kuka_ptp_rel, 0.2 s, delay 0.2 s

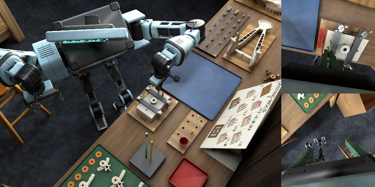R joints 30 131 36 109 138 -98 38, 380 -322 280, 0 0 -100, 0 -100 0, 110. L joints 147 46 -90 115 110 -98 94, 447 195 130, 0 1 -100, 40 -92 -1, 6. Torso joints 279. Base. Camera 1021 -187 1201, -47 22 -85, 45 89 -1

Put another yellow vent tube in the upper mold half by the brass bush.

R: PTP_REL {A1 0.15, A2 0.00, A3 0.05, A4 -0.14, A5 0.07, A6 -0.19, A7 -0.05}
L: PTP_REL {A1 0.85, A2 -0.01, A3 -1.32, A4 0.30, A5 0.15, A6 0.95, A7 -0.03}
L: GRIP(0.0)
SET_torso({t1 -1.3})
